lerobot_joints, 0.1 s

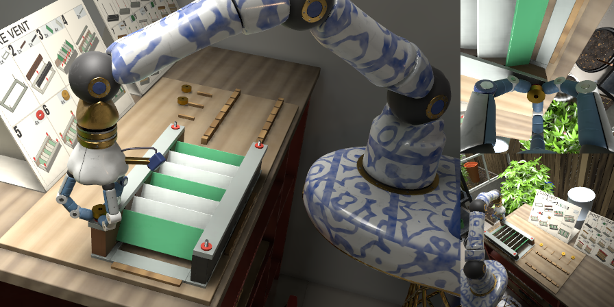R joints -40 50 -5 67 4 64 -44, 522 359 83, -1 0 -100, 18 98 0, 19, tips 0 -20 132, 14 9 131, -14 9 131. Torso joints 535. Camera 147 1092 707, 19 -84 -51, -96 -28 9
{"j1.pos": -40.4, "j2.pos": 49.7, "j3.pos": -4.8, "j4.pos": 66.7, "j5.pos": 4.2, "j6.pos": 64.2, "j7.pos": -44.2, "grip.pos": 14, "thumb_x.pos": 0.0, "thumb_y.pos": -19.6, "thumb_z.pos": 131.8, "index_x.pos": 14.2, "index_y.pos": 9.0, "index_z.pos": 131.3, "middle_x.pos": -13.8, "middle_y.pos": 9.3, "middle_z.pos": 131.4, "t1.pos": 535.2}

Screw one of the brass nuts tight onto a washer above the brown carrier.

{"j1.pos": -43.5, "j2.pos": 49.8, "j3.pos": -10.7, "j4.pos": 67.1, "j5.pos": 9.5, "j6.pos": 64.2, "j7.pos": -17.0, "grip.pos": 3, "thumb_x.pos": 0.0, "thumb_y.pos": -10.7, "thumb_z.pos": 126.7, "index_x.pos": 3.6, "index_y.pos": 1.9, "index_z.pos": 123.5, "middle_x.pos": -3.7, "middle_y.pos": 1.4, "middle_z.pos": 123.5, "t1.pos": 535.3}
